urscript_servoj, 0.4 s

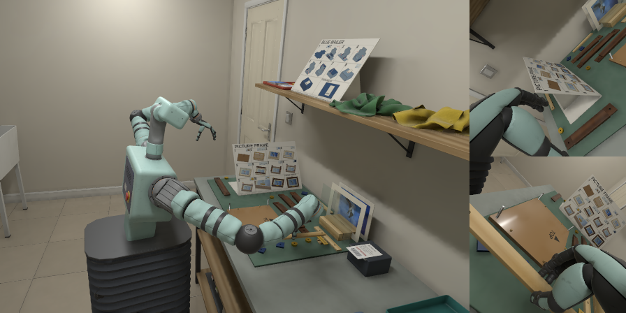R joints 54 67 -33 79 137 -96 -32, 538 -323 930, 0 0 -100, 20 98 0, 19, tips 13 22 105, 21 54 105, 5 54 105. L joints 87 117 -51 123 127 -85 58, 408 364 1155, 0 0 -100, -100 4 0, 81, tips 13 10 103, 20 -89 104, 6 -90 105. Torso joints 216. Base. Camera -168 -1210 1635, 41 85 -33, 91 -42 5
servoj([0.9476, 1.1695, -0.5692, 1.3795, 2.3843, -1.6715, -0.5668]) # right
rq_move(194) # right
set_thumb([0.013, 0.022, 0.105]) # right
set_index([0.021, 0.054, 0.105]) # right
set_middle([0.005, 0.054, 0.105]) # right
servoj([1.5196, 2.0395, -0.8832, 2.1470, 2.2232, -1.4858, 1.0176]) # left
rq_move(0) # left
set_thumb([0.013, 0.010, 0.103]) # left
set_index([0.020, -0.089, 0.104]) # left
set_middle([0.006, -0.090, 0.105]) # left
set_torso([0.216])
set_base([0.000, 0.000, 0.0000])

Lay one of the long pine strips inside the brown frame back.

servoj([0.9603, 1.1580, -0.6105, 1.5358, 2.1208, -1.4095, -0.2459]) # right
rq_move(242) # right
set_thumb([0.014, 0.036, 0.101]) # right
set_index([0.019, 0.046, 0.103]) # right
set_middle([0.005, 0.048, 0.102]) # right
